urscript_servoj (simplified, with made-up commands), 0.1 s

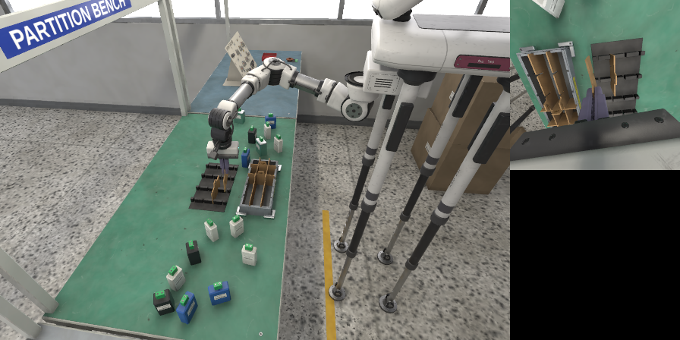R joints 12 104 -97 94 -77 82 -24, 686 310 154, 2 0 -100, 97 25 2, 2. Torso joints 651. Base. Camera 320 1067 852, 24 -73 -64, -96 -29 -2
servoj([0.2084, 1.8235, -1.6887, 1.6456, -1.3430, 1.4352, -0.4205])
rq_move(250)
set_torso([0.651])
set_base([0.000, 0.000, 0.0000])

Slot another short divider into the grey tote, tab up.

servoj([0.2699, 1.8407, -1.6326, 1.7695, -1.3437, 1.4577, -0.6778])
rq_move(255)
set_base([0.000, 0.000, -0.0001])
